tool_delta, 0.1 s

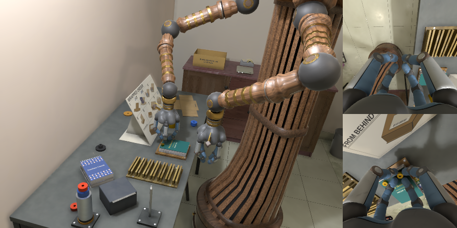R 30 827 1310, 0 100 0, 100 0 -6, 22, tips 0 -21 179, 22 0 179, 0 21 179, -21 0 179. L 219 745 1024, 0 100 0, -87 0 -50, 22, tips 0 21 179, 20 0 179, 0 -20 179, -20 1 179. Base. Camera 878, 3 46 89, 100 -7 0

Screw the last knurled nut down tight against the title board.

R500500500500500453496t500503500i497500500m500497500r503500500 L500500500500500500499t500500500i500500500m500500500r500501500 B500500500
